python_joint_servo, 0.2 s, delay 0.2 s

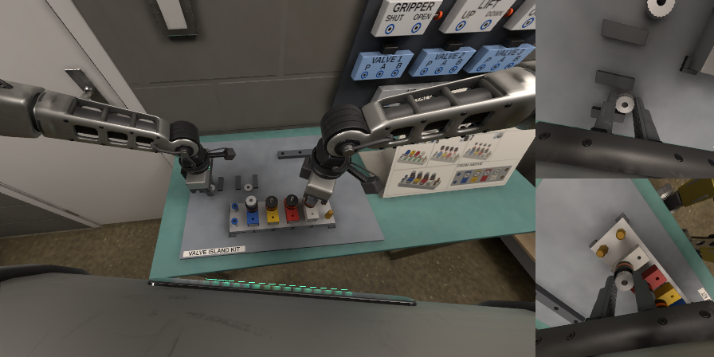R joints 94 33 -112 124 -98 71 -159, 323 -95 931, 0 0 -100, -94 33 0, 25. L joints 89 45 -124 111 -105 59 -11, 372 200 846, 0 0 -100, -99 -15 0, 24. Torso joints 469. Base. Head 4 57. Camera 110 5 1329, 54 4 -84, 7 -100 0
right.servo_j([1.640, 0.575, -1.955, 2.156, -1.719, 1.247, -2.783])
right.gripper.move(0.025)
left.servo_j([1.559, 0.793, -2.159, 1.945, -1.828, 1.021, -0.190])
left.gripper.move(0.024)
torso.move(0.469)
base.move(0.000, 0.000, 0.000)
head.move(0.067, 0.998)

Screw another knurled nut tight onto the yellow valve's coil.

right.servo_j([1.603, 0.579, -1.919, 2.153, -1.734, 1.285, -1.907])
right.gripper.move(0.000)
left.servo_j([1.557, 0.793, -2.160, 1.944, -1.830, 1.020, -0.189])
left.gripper.move(0.001)
torso.move(0.470)
